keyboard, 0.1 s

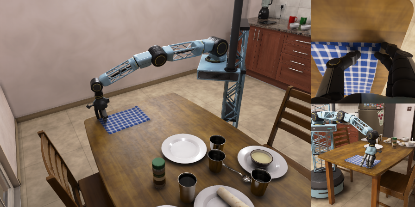R -430 939 1446, 2 100 2, -49 0 87, 40, tips 0 -19 176, 30 60 184, 0 44 178, -30 125 157. Camera 968, -2 50 87, 100 5 0

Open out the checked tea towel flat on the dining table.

> index 0 -2 0
